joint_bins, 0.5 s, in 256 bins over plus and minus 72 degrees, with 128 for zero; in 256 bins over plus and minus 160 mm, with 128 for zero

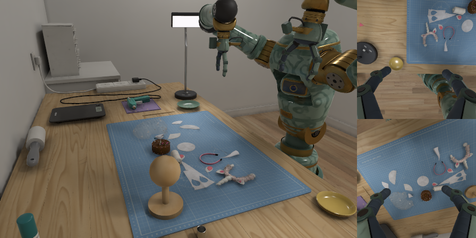R joints 128 23 -91 100 118 -95 3, 364 -10 999, 0 0 -100, 26 97 0, 66, tips 0 -40 95, 0 37 95. L joints 158 66 -116 108 -63 103 -50, 349 264 1050, 14 -4 -99, -1 -100 4, 66, tips 0 39 94, 0 -38 94. Torso joints 250. Camera 750 656 1160, -32 -86 -39, -94 35 0

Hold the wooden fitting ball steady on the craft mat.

126 123 115 126 124 141 188 86 128 141 122 128 112 123 101 148 137 143 111 77 116 97 128 120 125 128 139 125 129
